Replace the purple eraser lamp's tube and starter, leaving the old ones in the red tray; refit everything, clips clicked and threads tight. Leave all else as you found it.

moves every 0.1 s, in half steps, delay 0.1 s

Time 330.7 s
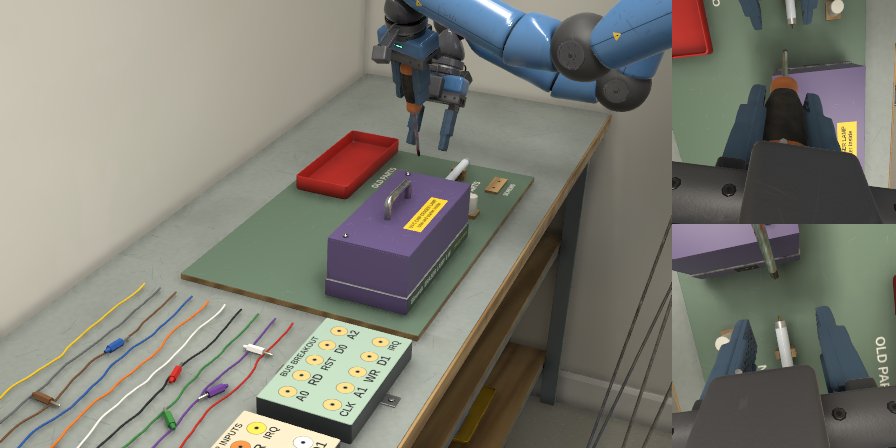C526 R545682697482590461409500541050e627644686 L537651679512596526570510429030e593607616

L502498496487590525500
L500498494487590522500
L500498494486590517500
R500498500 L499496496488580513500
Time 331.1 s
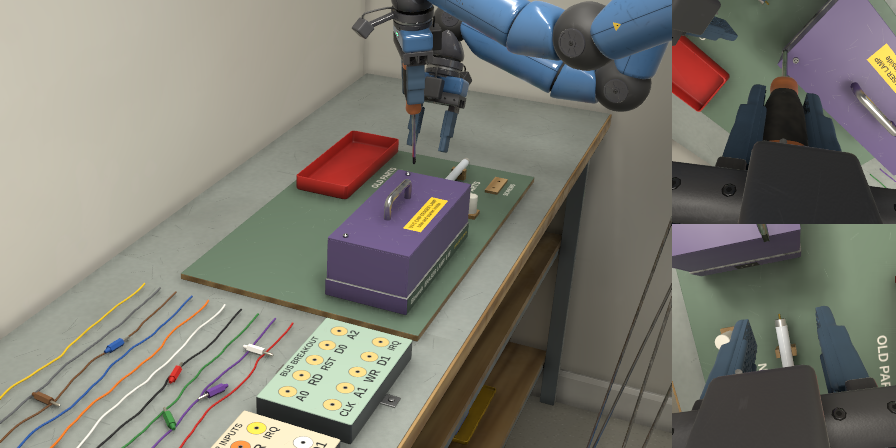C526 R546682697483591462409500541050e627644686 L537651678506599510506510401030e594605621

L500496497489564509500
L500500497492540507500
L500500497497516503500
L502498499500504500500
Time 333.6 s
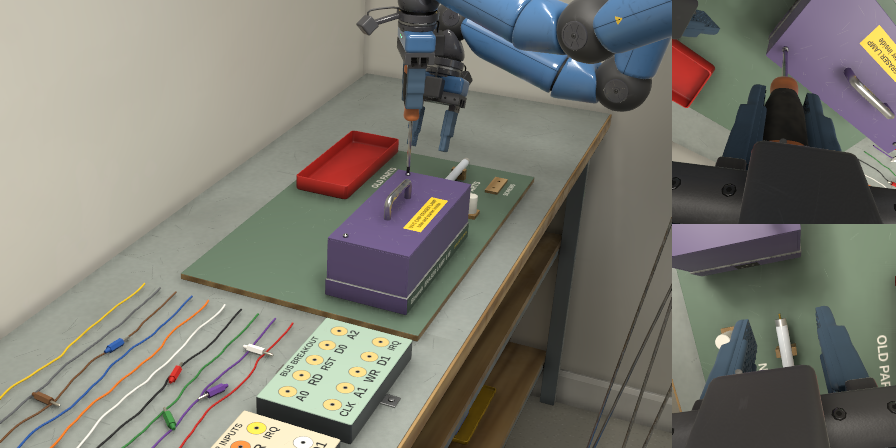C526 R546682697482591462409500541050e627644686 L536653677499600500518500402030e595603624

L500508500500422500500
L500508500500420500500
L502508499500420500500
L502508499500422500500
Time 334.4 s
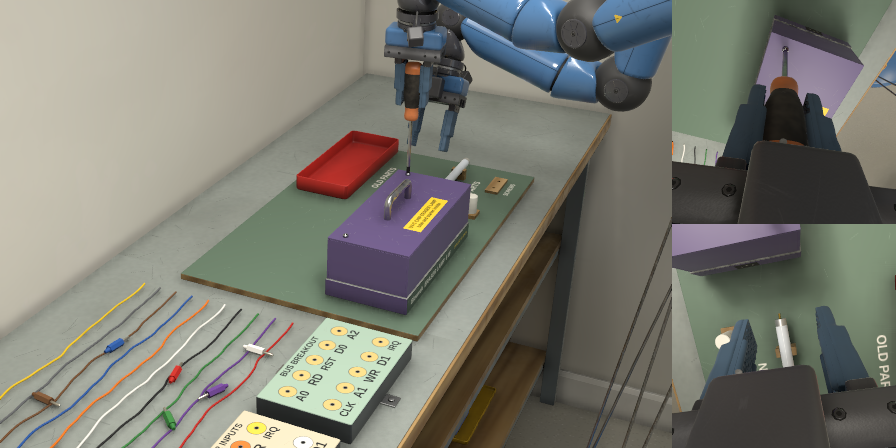C526 R546682697482591462409500541050e627644686 L536653677499600499598500480030e595603624

hold
hold
hold
L502508499500466500500
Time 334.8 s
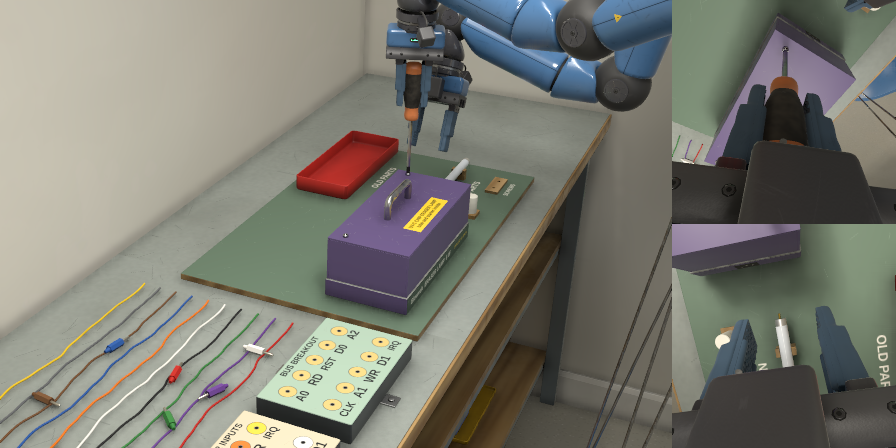C526 R546682697482591462409500541050e627644686 L536653677500600499600500493030e595602624

L502510499500430500500
L500510500500408500500
L500508500500396500500
L500508500500392500500
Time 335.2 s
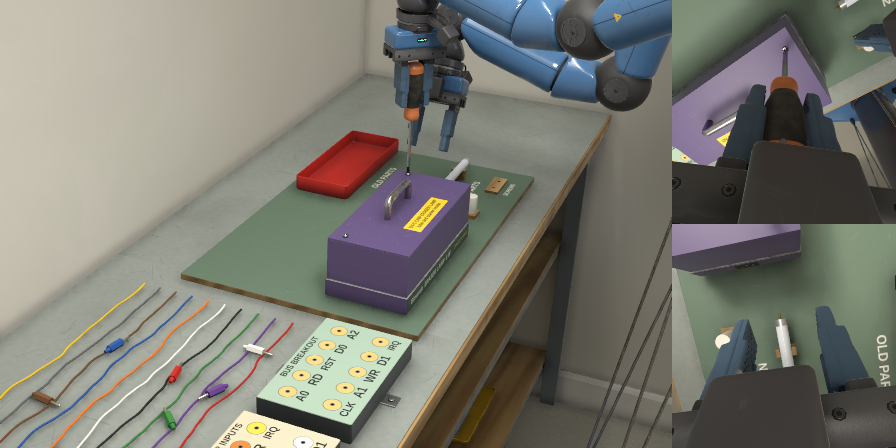C526 R546682697482591462409500541050e627644686 L536653677500600499589501546030e595602624

L500508500500390500500
L500508500500388500500
L502508499501390502500
L502508499501390502500
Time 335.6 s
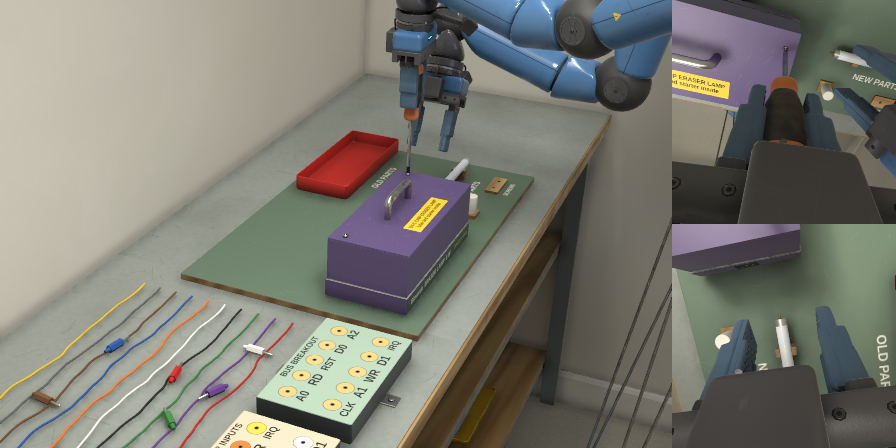C526 R546682697482591462409500541050e627644686 L536653677501600499525501597030e594602624

L500508500500388500500
L500508500500390500500
L500508500500394500500
L500508500500408500500
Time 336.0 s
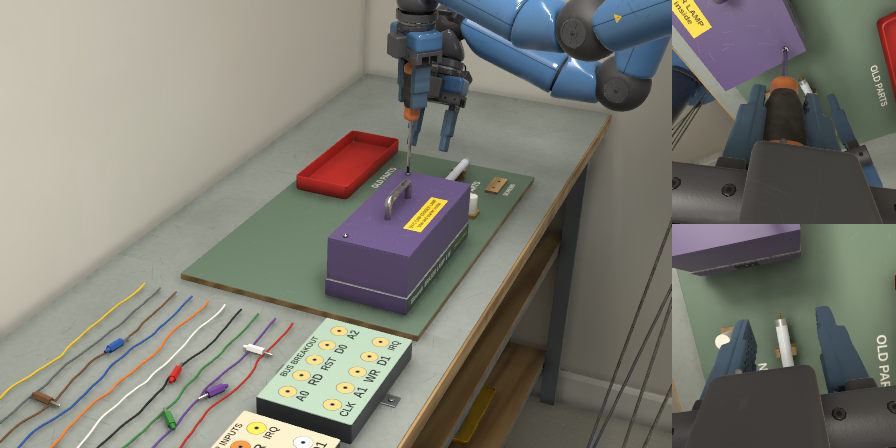C526 R546682697482591462409500541050e627644686 L536653677501600500446501584030e595603624

L500508500500428500500
L500508500500460500500
L500508500500486500500
hold
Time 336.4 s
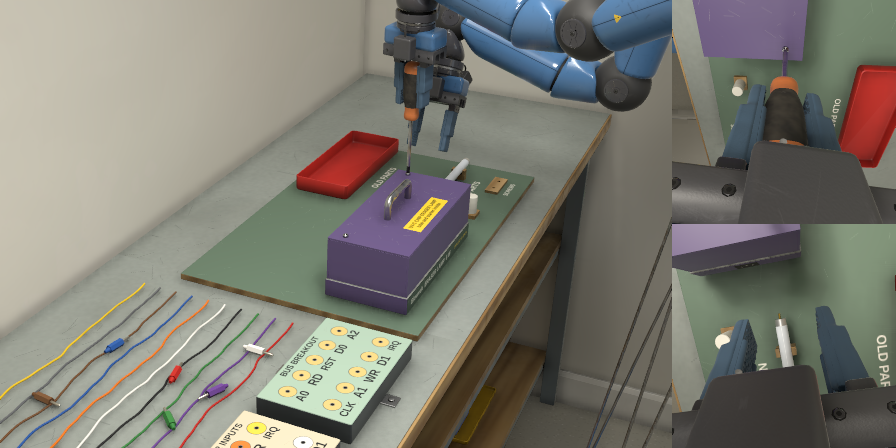C526 R546682697482591462409500541050e627644686 L536653677501600500415501553030e595603624

hold
L500496500
L500482497500504500500
L495476486500528500500
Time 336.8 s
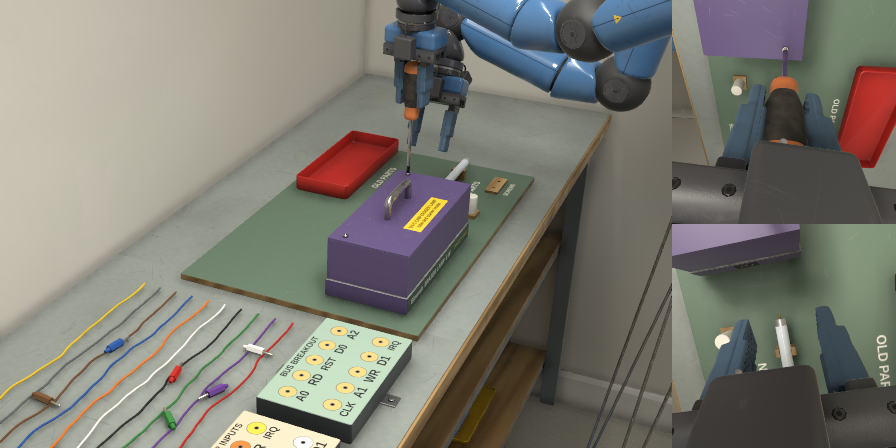C526 R546682698482591462409500541050e627644686 L536652677501600500415501553030e595603624

L489482472501554502500
L482490458501580502500
L478496447500598500500
L477500446500606500500
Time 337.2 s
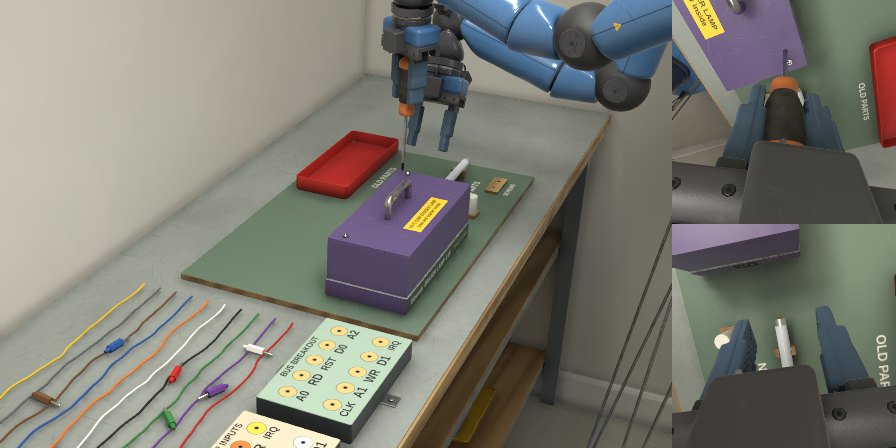C526 R546682698482591461409500541050e627644686 L533649670500600501450499587030e594605621

L475500447500606500500
L475498447500608500500
L477500446500608500500
L477500446498608501500
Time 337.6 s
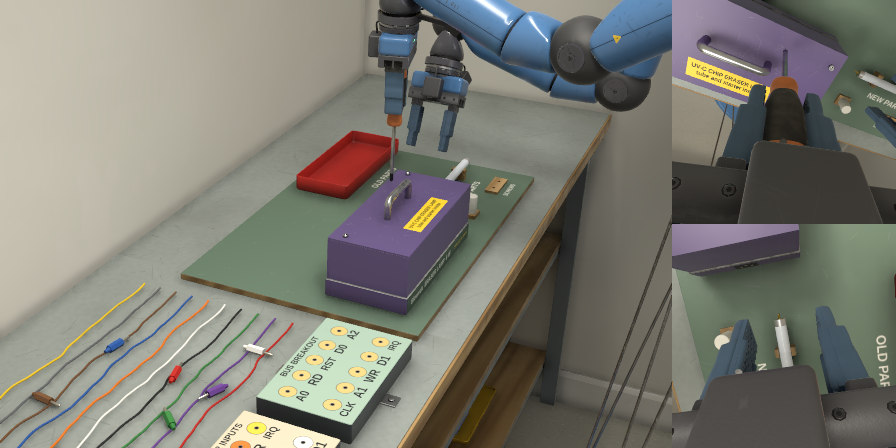C526 R545682698483591461409500541050e627644686 L528649658501600501529499596030e592608614

L477498446498608501500
L477500446500608500500
L477500446500608500500
L477500446500606500500
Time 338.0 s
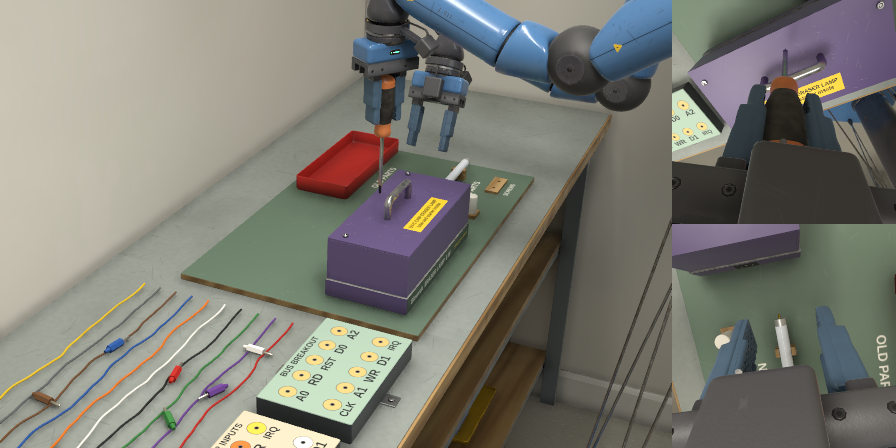C526 R546682698482591461409500541050e627644686 L522649646500600500590500543030e590610608

L477500446498608501500
L478498447500608503500
L477498446500608500500
L477500446500608500500
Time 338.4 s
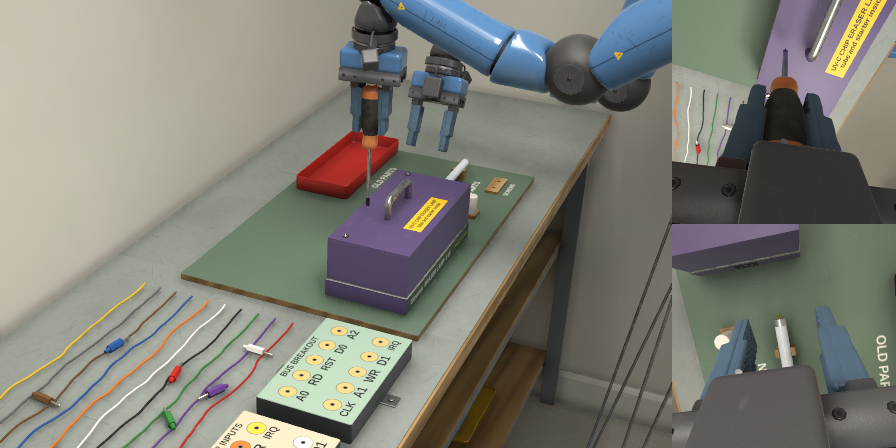C526 R545682698483591461409500541050e627644686 L517649634499600500593501463030e588612602

L475500447498608501500
L475498447498606501500
L477498449500602500500
L483498459500584500500
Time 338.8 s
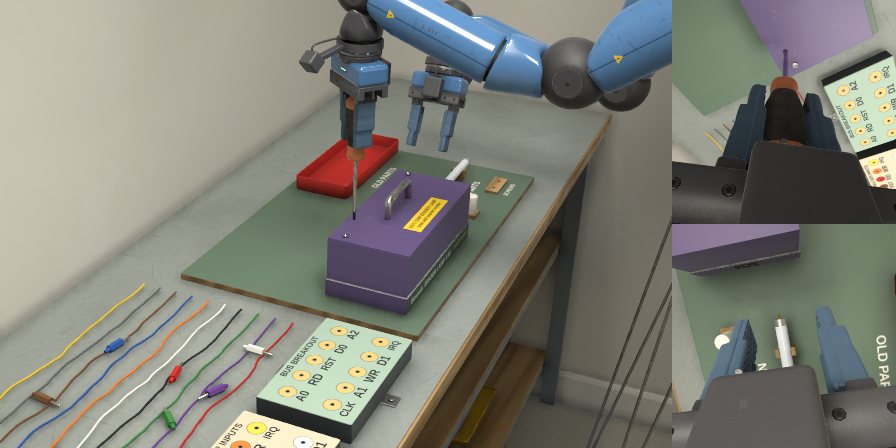C526 R545682698482591462409500541050e627644686 L511649622499600500537500407030e585611597

L488498471498560501500
L494500484498532501500
L500500494500510500500
L503500500500502500500
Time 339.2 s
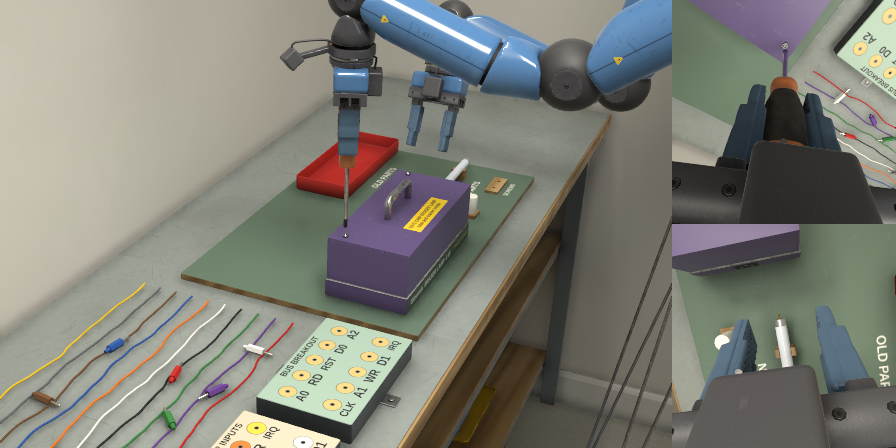C526 R545682697483591462409500541050e627644686 L509649617499600500499500400030e583610594

L501498502
hold
L500506500502500499500
L500514500
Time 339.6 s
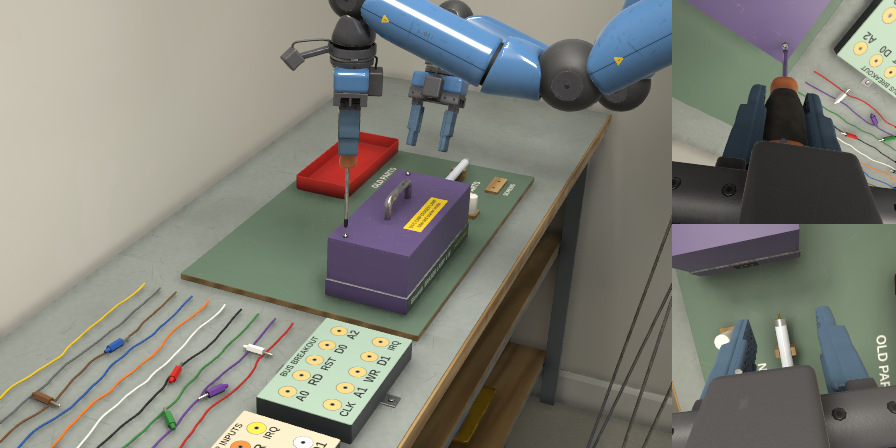C526 R546682698482591462409500541050e627644686 L509650617499600500499500400030e583611594

L500514500
L500510500
L500506500
L501506502
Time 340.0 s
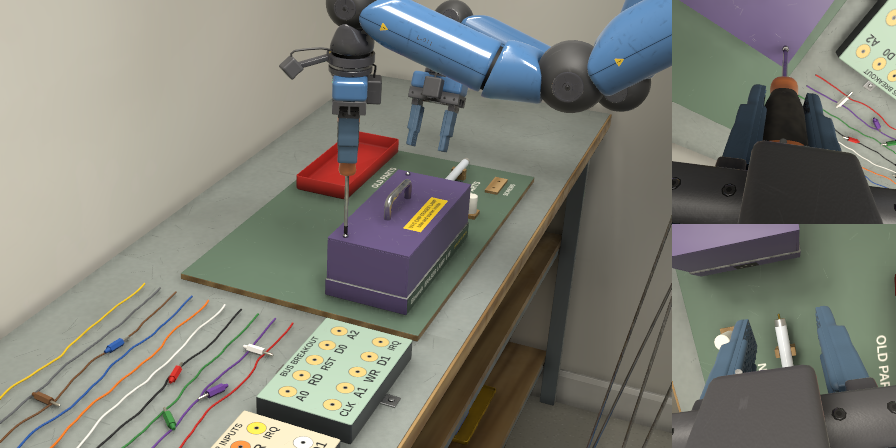C526 R545682698483591462409500541050e627644686 L509653617500600500499500400030e584611593

L501506502
L501506502500498500500
L500508500500484500500
L500508500500466500500
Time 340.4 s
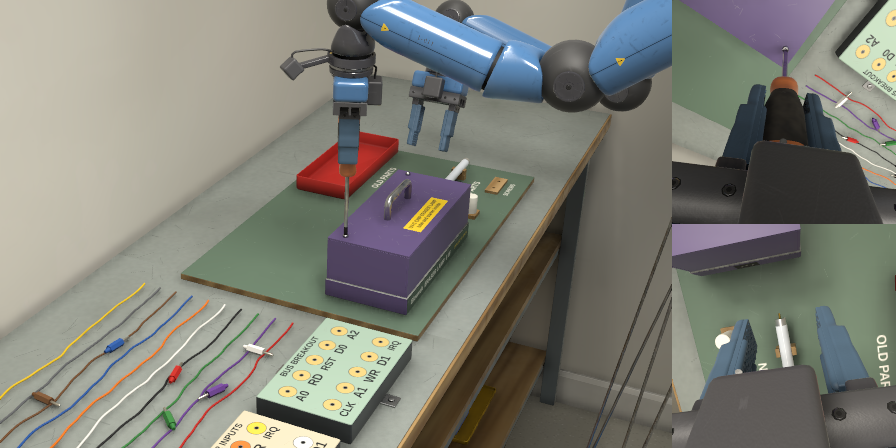C526 R546682697482591462409500541050e627644686 L509653617499600500501500400030e584611593

L500508500502446499500
L500508500502430499500
L500508500500422500500
L500508500500420500500
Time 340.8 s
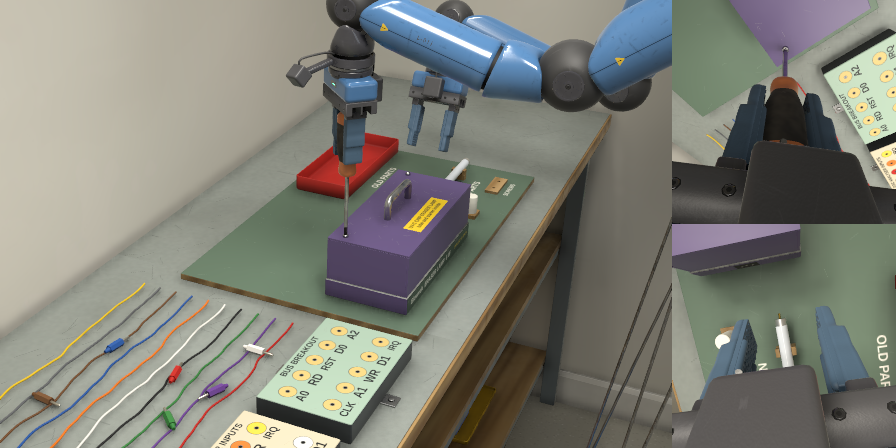C526 R546682697482591462409500541050e627644686 L509653617499600500544500410030e584611593

L500508500500420500500
L500508500500420500500
L500508500500422500500
L500506500500422500500
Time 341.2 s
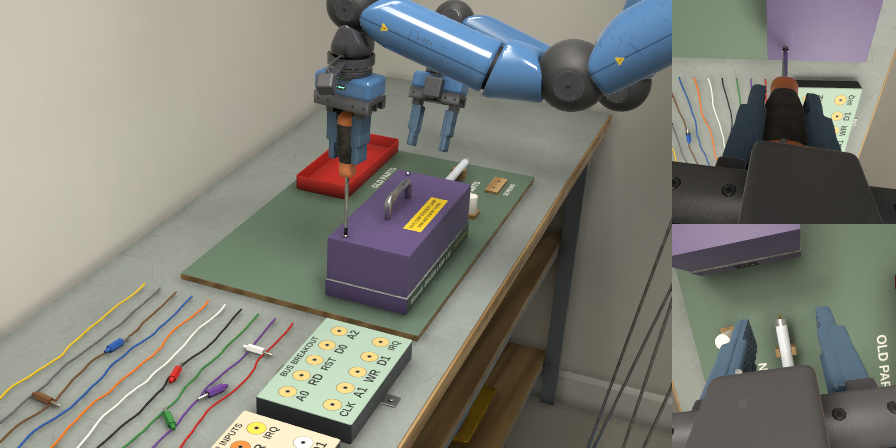C526 R546682698482591462409500541050e627644686 L509653617499600499587500451030e584611594

L500506500500422500500
L500506500501420502500
L500506500501420502500
L500506500502420499500
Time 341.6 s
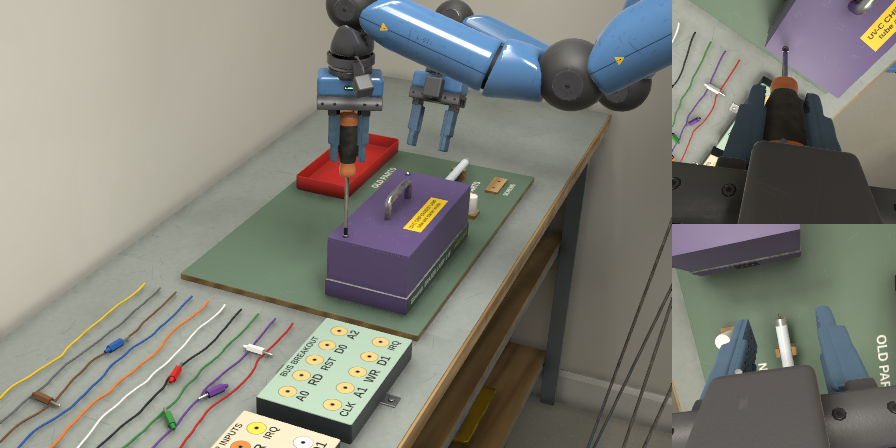C526 R546682697482591462409500541050e627644686 L509653617500600499600501509030e583611594

L500506500502408499500
L501506502500396500500
L501506502500390500500
L501506502501390502500
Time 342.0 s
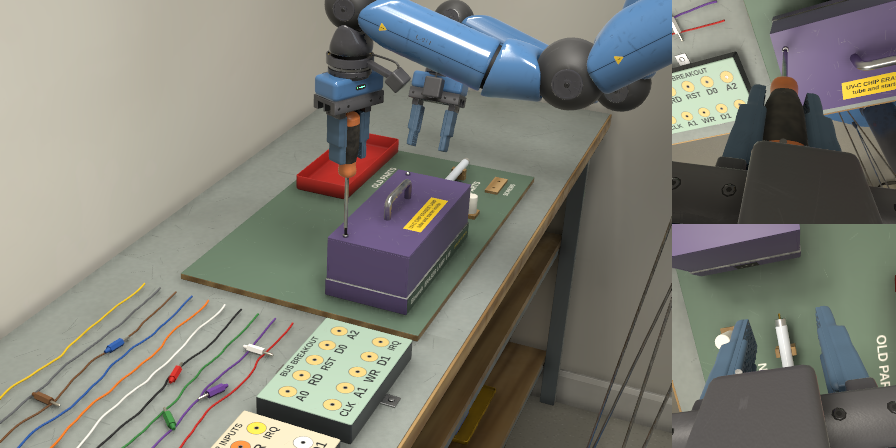C526 R546682697482591462409500541050e627644686 L509653617500600499568501573030e583610594

L501506502501390502500
L500506500502390499500
L498506501502390499500
L501506502500396500500
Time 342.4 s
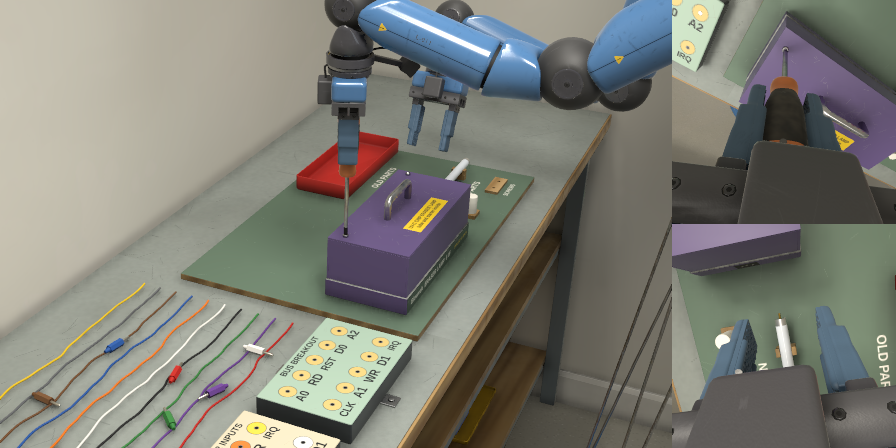C526 R546682697482591462409500541050e627644686 L509653617501600499492501600030e583610594

L501506502501436502500
L501506502501478502500
hold
hold
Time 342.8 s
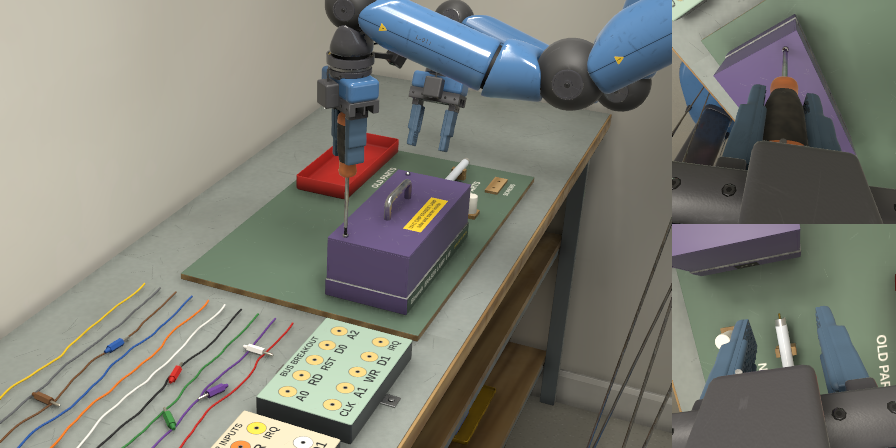C526 R546682697482591462409500541050e627644686 L509653617501600499454501589030e583610593

R498480494495504507500 L500494500
R495454488490508516500 L500480503503502500500
R496426483484514524500 L506470516509512498500
R496406477481518530500 L517472535516526494500
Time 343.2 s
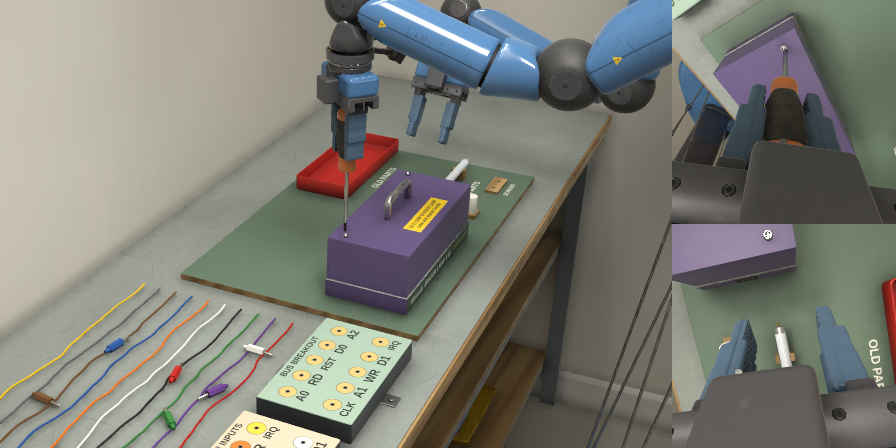C526 R545675696473587458411494545050e629645686 L509651618501600501456499590030e583610593

R495396476478518533500 L531484563520538493500
R496398477478516533500 L538498586526546493500
R497420481481512527500 L541504599530550495500
R495446488486508517500 L541504602533550498500
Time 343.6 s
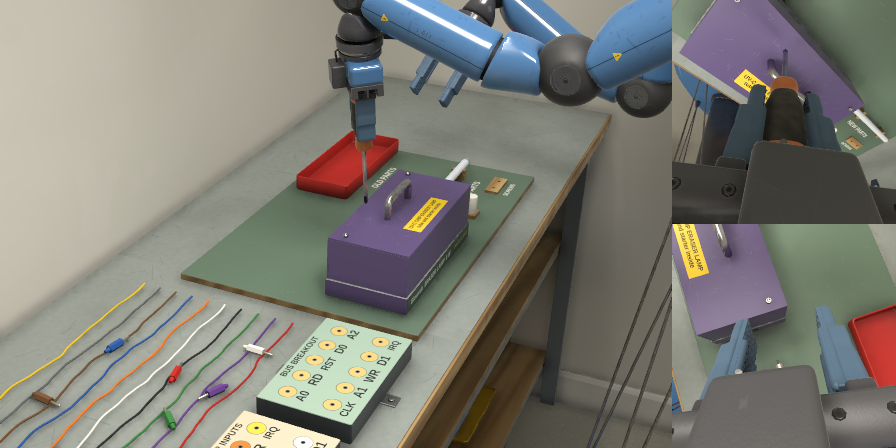C526 R544653691448570451421482558050e636646683 L516648633509598517485485598030e583610596

R496472493492504509500 L543506604533550501500
L544504602535548504500
L543502601536548505500
L543502601536546508500
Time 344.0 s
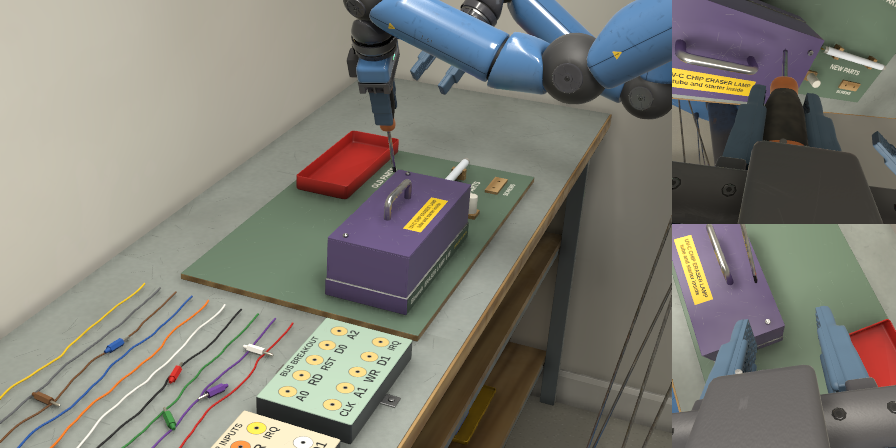C526 R543648689443565449423480561050e638646682 L526649656518591536522460589030e586611601

L543500601538544510500
L540500595537540512500
L530500574530530511500
L521502548521520508500
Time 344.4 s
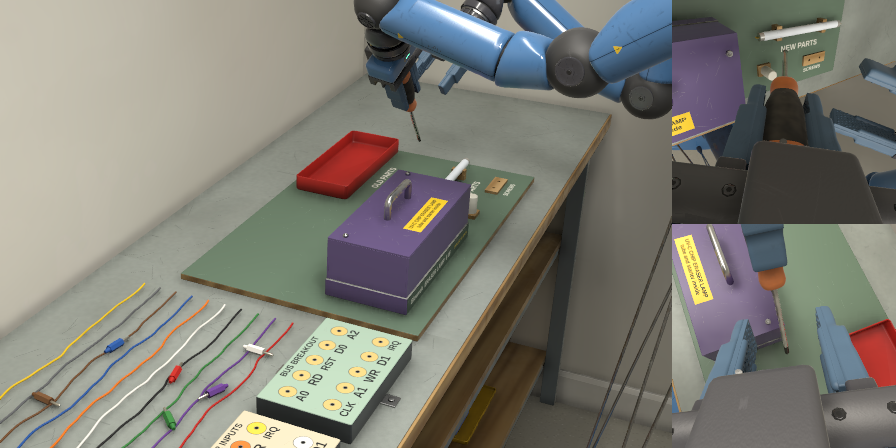C526 R543648689443565449423480561050e638646682 L535650677526581553551442564030e589610607

L510500523511510504500
hold
hold
hold
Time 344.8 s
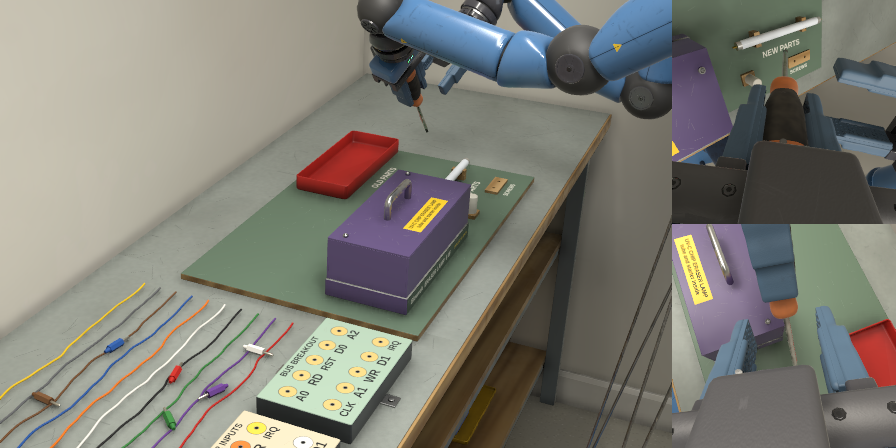C526 R543648689443565449423480561050e638646682 L537650682528577557557439556030e589610608

L500498500
hold
hold
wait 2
R493506492
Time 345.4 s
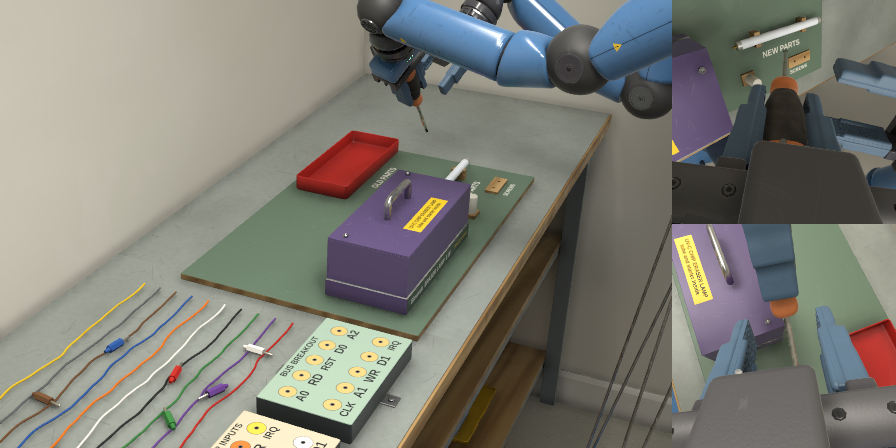C526 R543648690443565449423480561050e638646682 L537650682528578557556439556030e589610608

R485514486
R479522482499500498500
R476528479
R479524479
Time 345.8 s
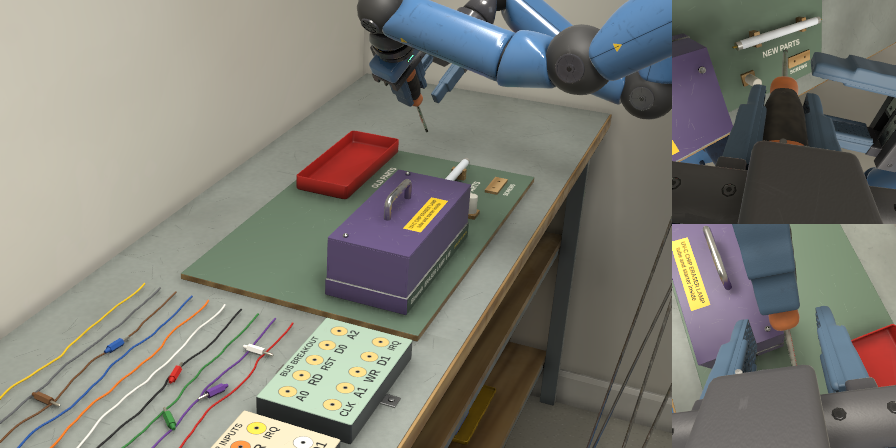C526 R540652686443565449423481561050e637646682 L537650682528578557556439556030e589610608

R484518485
hold
L501498502
hold
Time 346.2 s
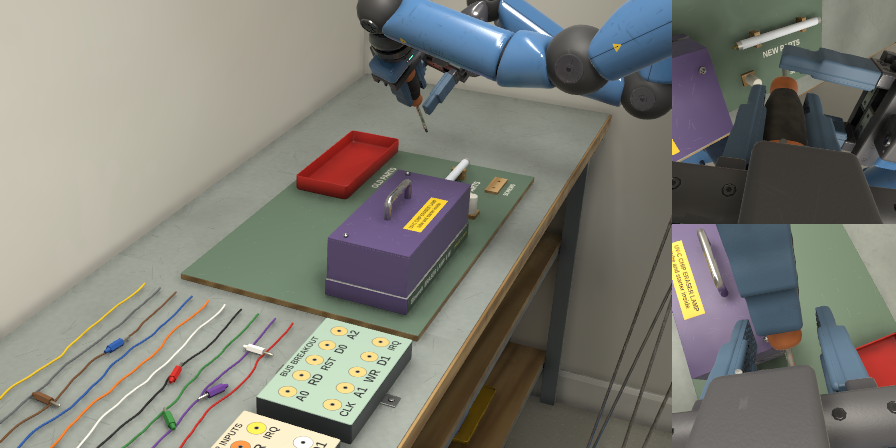C526 R537655684443565449423481561050e637646681 L537650682528578557556439556030e589610608

R502500499
R502500499500500500460
R500500500502500499460
R500498500500500500460
R500498500500500500460
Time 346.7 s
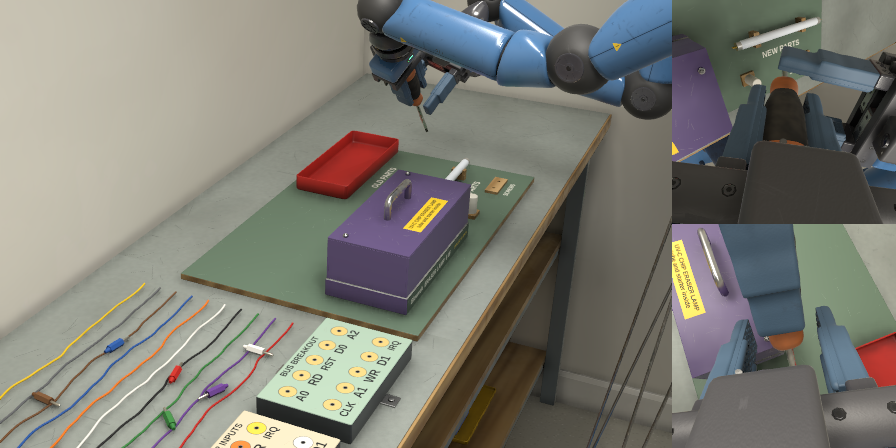C526 R537655684444565449423481561046e637646681 L537650682528578557556439556030e589610609

R500500500500500500468
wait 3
R502500499
hold
hold
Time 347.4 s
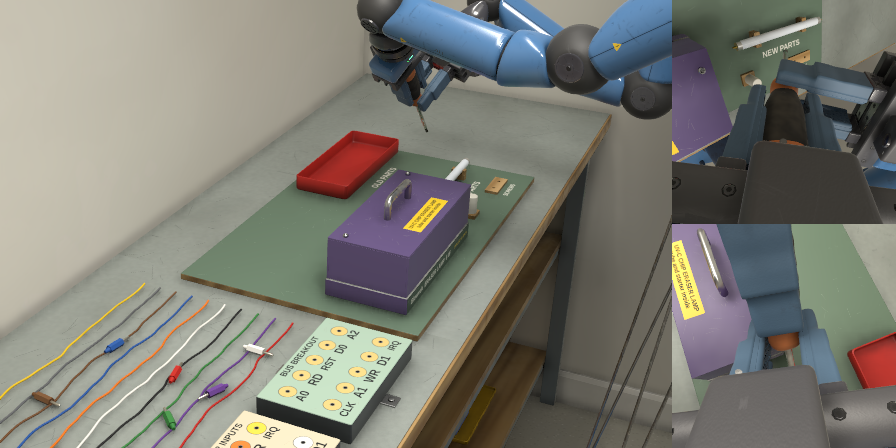C526 R537655684443565449423481561026e637646681 L537650682528578557556439556030e589610609

R502498496
hold
L500498500501500502500
R502500499
L501500502500500500520
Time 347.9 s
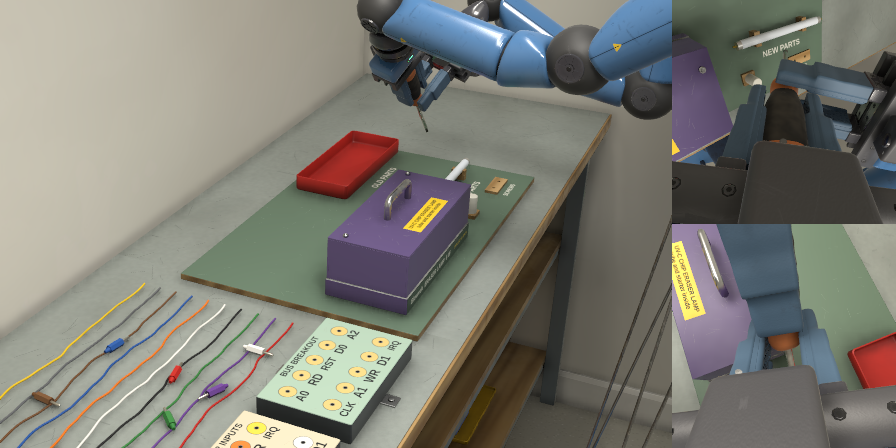C526 R537655683443565449423481561026e637646681 L537650682528578557557439556030e589610608

hold
hold
hold
L500500500
hold
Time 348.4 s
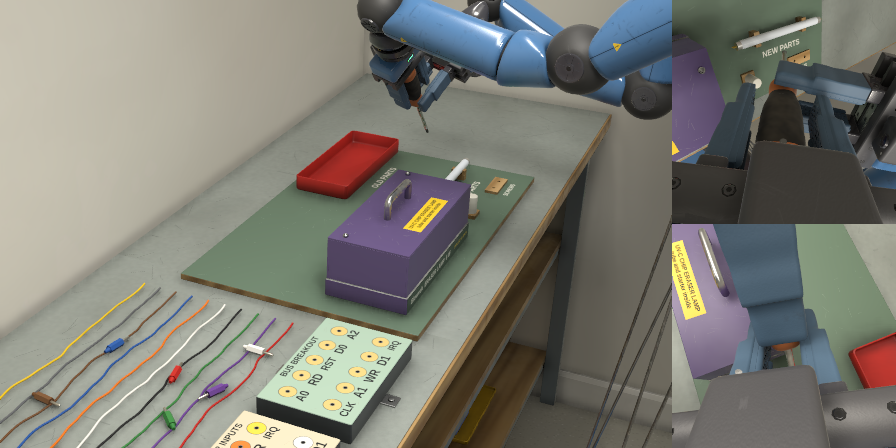C526 R537655683444565449423481561026e637646681 L537650682528578557557439556050e589610609

R501500502 L500496497
R505514512 L494482487
R511532525502500499500 L488466474
R519550540509498492500 L481446460
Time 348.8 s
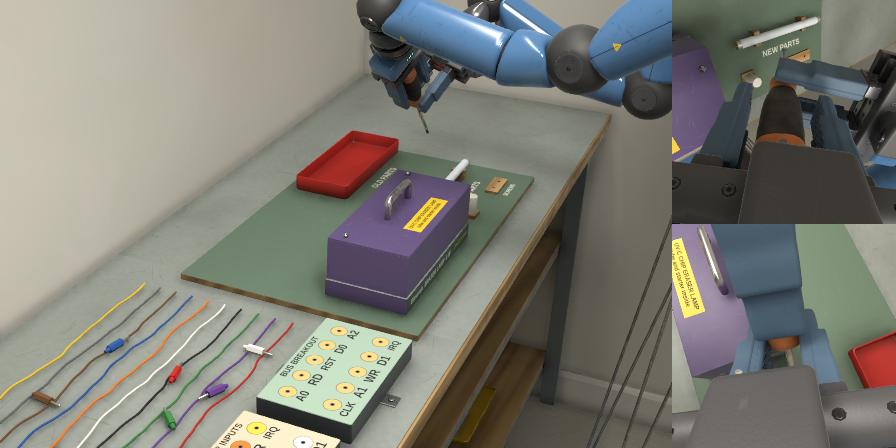C526 R537656684444565449423481561026e638646681 L536648681528578557557439556050e589610608

R521564548519498486500 L479436452500502503500
R517568556527496479500 L479448452501516513500
R512568559529494475500 L478472453501532526500
R504566563529494475500 L477508449502550538500
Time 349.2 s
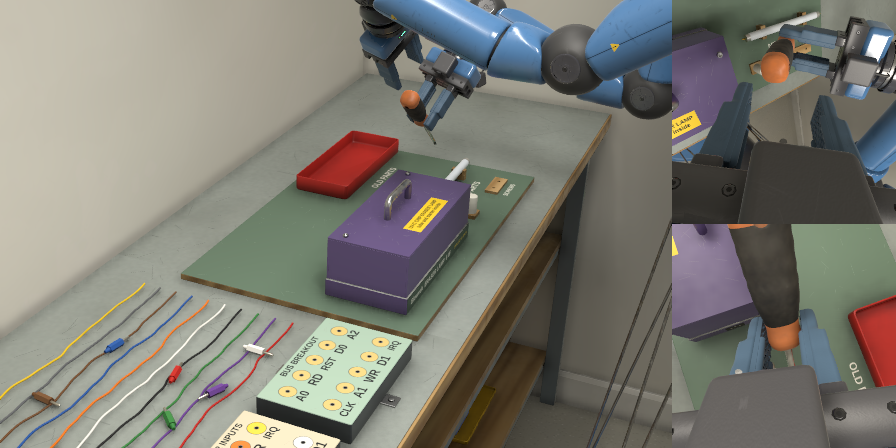C526 R541670695452576457420481557026e637646682 L532636671527579556562442553050e586608604

R500566564529496475500 L474542440500564548500
R497564564529496475500 L473560433497574551500
R499562562527494473500 L472564429497580551500
R499562559527494473500 L471562427495584549500
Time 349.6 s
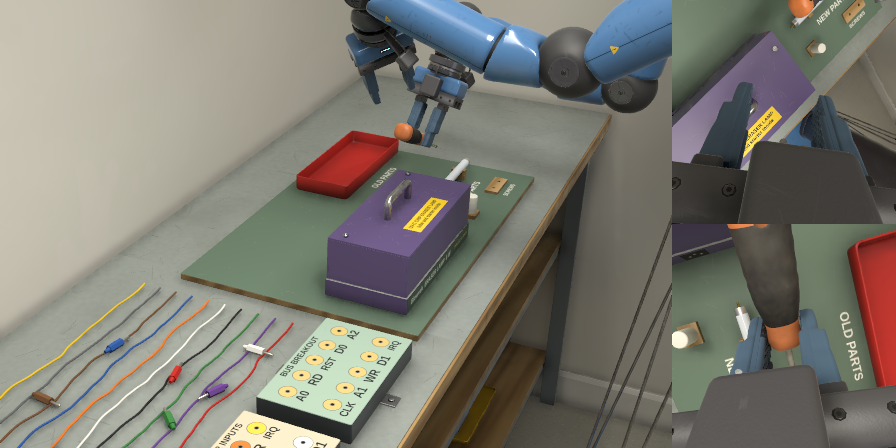C526 R541685709470591473414486550026e628645687 L526643658522587544594469515050e585609601

R501566555527494473500 L471562427494588545500
R503570546527492473500 L471562427490590540500
R504570531526492475500 L472562429488590537500
R503556516520496483500 L471560430488590535500
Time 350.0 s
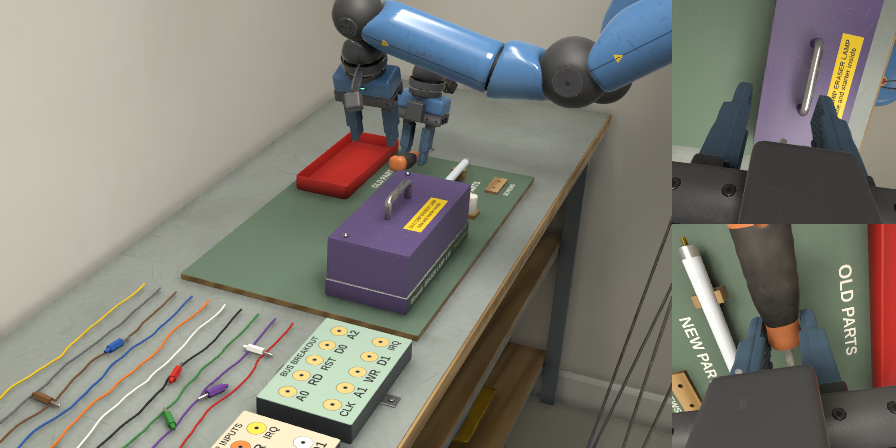C526 R542700721491599491410496543026e619642691 L519657642514595528588501452050e585611597

R502538506511498491500 L471560427487592530500
R503526500 L472560426484594524500
R502520499 L474558430482590519500
R500510500 L478544445483572514500
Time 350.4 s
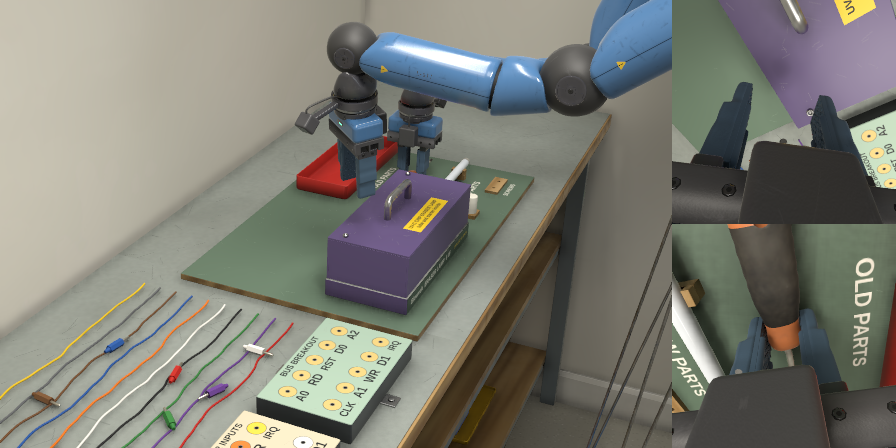C526 R542710723501600501409500540026e615641691 L513671626505599510534508406050e585613594

L483530462488552511500
L491516481494528505500
hold
hold
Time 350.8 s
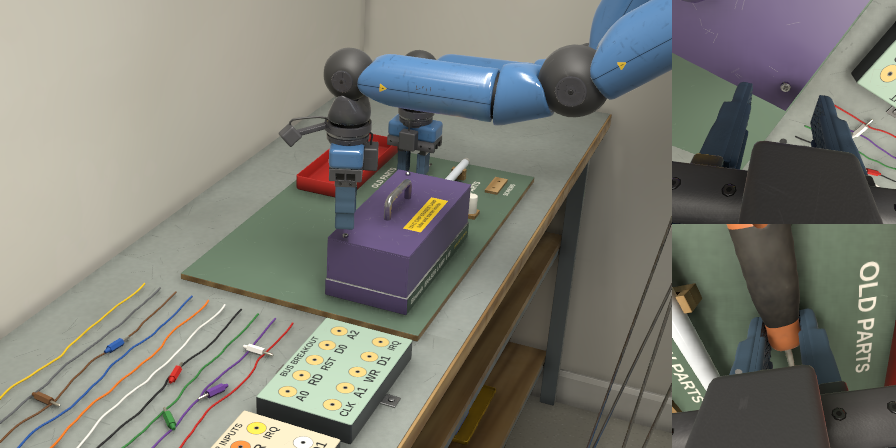C526 R542712723500600501409500540026e614641691 L509679617500600500494500400050e585612593

L501500502500500500500
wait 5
R500498500
hold
hold
R500498500500500500518
hold
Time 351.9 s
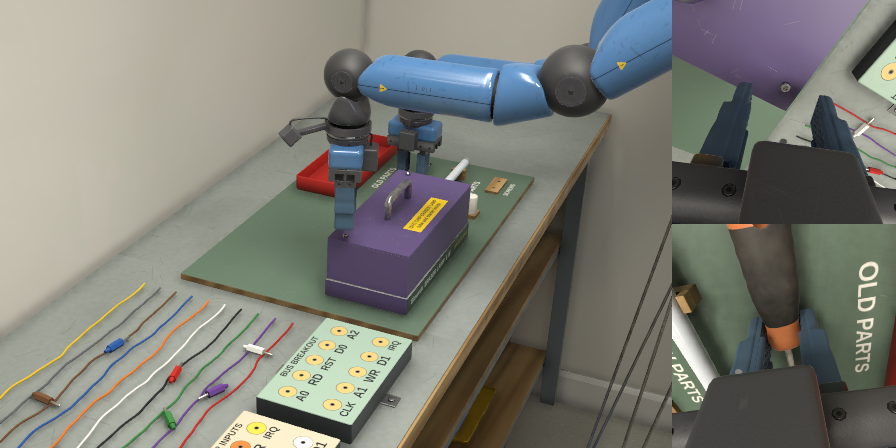C526 R542712723500600501409500541026e614641691 L509679617500600500493500400050e585612593

hold
hold
R500500500
hold
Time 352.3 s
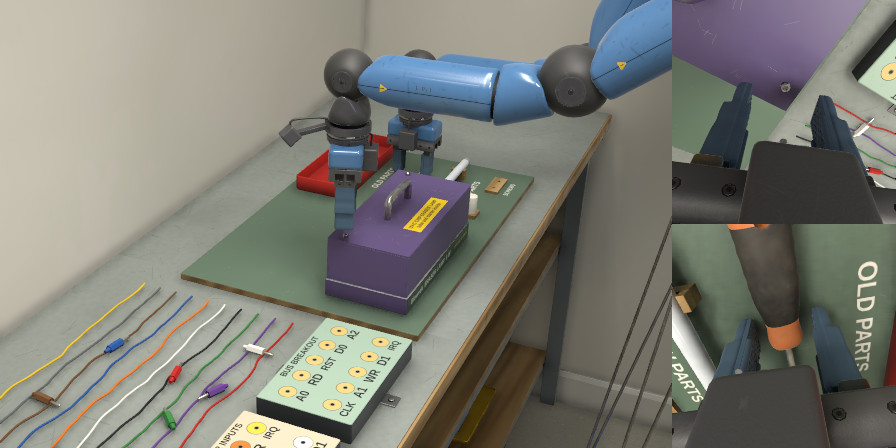C526 R542712723500600501409500541044e614641691 L509679617500600500493500400050e585612593

R500488500
R500468500
R502458499500510500500
R502458496500530500500
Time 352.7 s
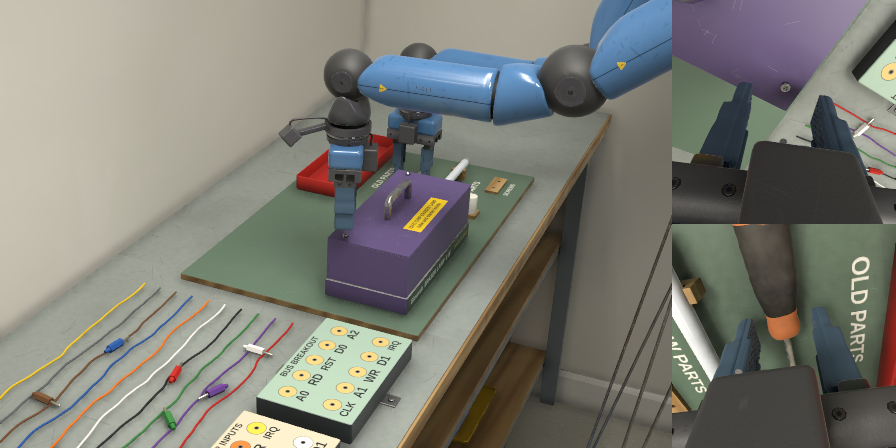C526 R542707723500600501409500541044e615641691 L509679617500600500493500400050e585612593

R501464489500556500500
R497470476500584500500
R495474464500600500500
R496476459500604500500
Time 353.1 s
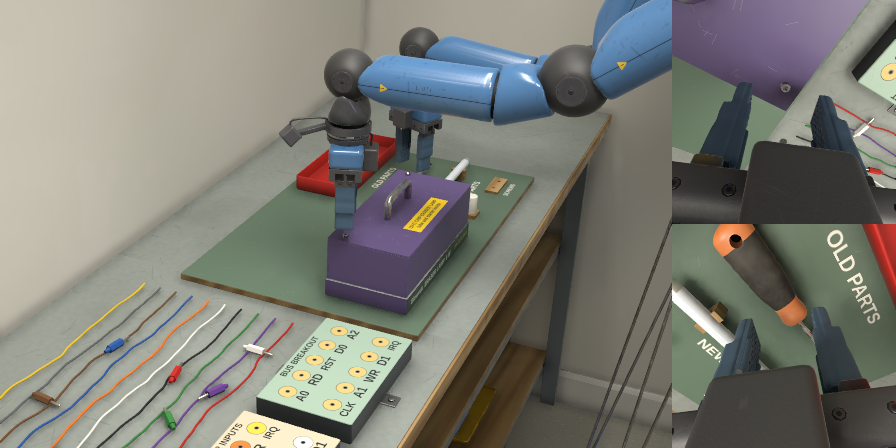C526 R541700719500600501441499581044e616641690 L509679617500600500493500400050e585612593

R494478457500606500500
R494478457498606501500
R496478456498606501500
R496478456500606500500
